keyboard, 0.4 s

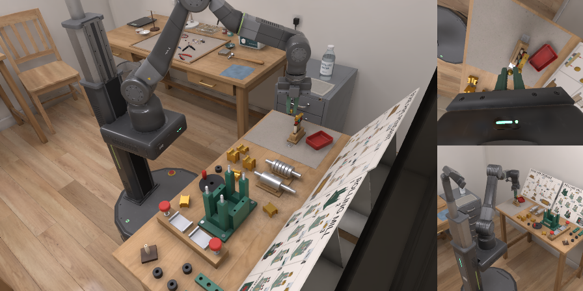R 225 618 921, 0 100 0, 98 0 -18, 12. Base. Camera 753, -5 64 77, 100 7 0

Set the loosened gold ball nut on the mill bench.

> a59 f60 s19 e17 x12
